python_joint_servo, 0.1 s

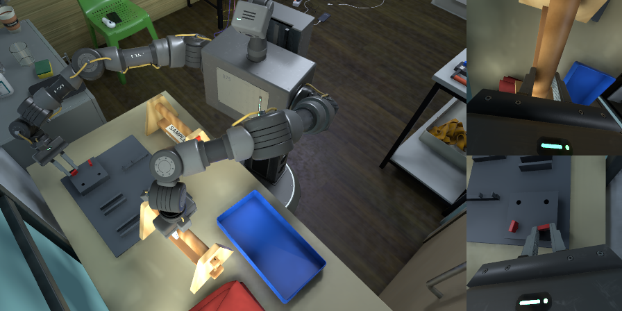R joints 103 36 -142 45 -29 77 -139, 654 -393 854, -3 66 -75, 100 5 0, 23. L joints 126 3 -131 69 -68 47 -124, 615 132 984, 0 1 -100, -99 11 0, 32. Torso joints 593. Base. Camera 810 467 1880, -45 -34 -83, -60 80 0
right.servo_j([1.795, 0.621, -2.480, 0.784, -0.505, 1.343, -2.421])
right.gripper.move(0.023)
left.servo_j([2.196, 0.047, -2.280, 1.200, -1.189, 0.816, -2.167])
left.gripper.move(0.032)
torso.move(0.593)
base.move(0.000, 0.000, 0.000)

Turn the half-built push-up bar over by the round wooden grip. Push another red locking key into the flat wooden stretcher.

right.servo_j([1.798, 0.625, -2.480, 0.792, -0.506, 1.339, -2.422])
right.gripper.move(0.000)
left.servo_j([2.177, 0.061, -2.220, 1.185, -1.260, 0.778, -1.928])
left.gripper.move(0.023)
